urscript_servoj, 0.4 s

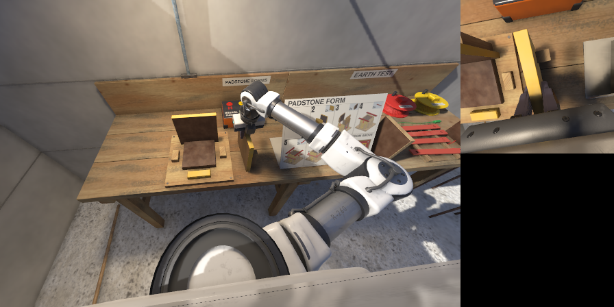R joints 74 87 -86 115 -99 85 36, 714 -126 139, 21 2 -98, 7 -100 0, 18. Torso joints 665. Base. Camera 244 -8 648, 60 -7 -80, -11 -99 0
servoj([1.2913, 1.5101, -1.5010, 2.0030, -1.7196, 1.4921, 0.6368])
rq_move(214)
set_torso([0.665])
set_base([0.000, 0.000, 0.0000])

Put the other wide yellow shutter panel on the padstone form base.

servoj([1.2785, 1.5514, -1.4436, 2.0094, -1.6595, 1.5295, 0.6552])
rq_move(255)
